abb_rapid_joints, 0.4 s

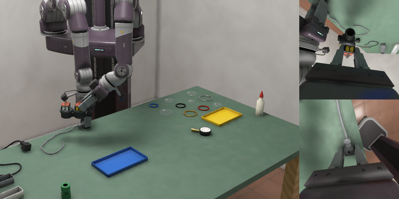R joints -43 62 20 91 -2 7 -90, 332 65 25, 0 -1 -100, -71 -71 0, 35. L joints 12 41 34 93 -99 -48 17, 451 108 166, 18 -71 -68, 97 26 -1, 33. Torso joints 847. Camera 1934 742 877, -89 -22 -39, -24 97 1
T_ROB_R: MoveAbsJ [-43.2,61.8,20.1,90.8,-1.7,7.4,-90.2], vmax, fine, tool0;
T_ROB_R: g_MoveTo 35.0;
T_ROB_L: MoveAbsJ [12.4,41.4,33.9,92.9,-98.8,-47.9,16.7], vmax, fine, tool0;
T_ROB_L: g_MoveTo 33.4;
Set_torso [847.3];

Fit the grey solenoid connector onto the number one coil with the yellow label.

T_ROB_R: MoveAbsJ [-43.1,61.3,20.0,91.2,-1.6,7.6,-90.4], vmax, fine, tool0;
T_ROB_R: g_MoveTo 0.0;
T_ROB_L: MoveAbsJ [12.5,41.4,33.9,92.9,-98.8,-48.2,16.6], vmax, fine, tool0;
T_ROB_L: g_MoveTo 23.4;
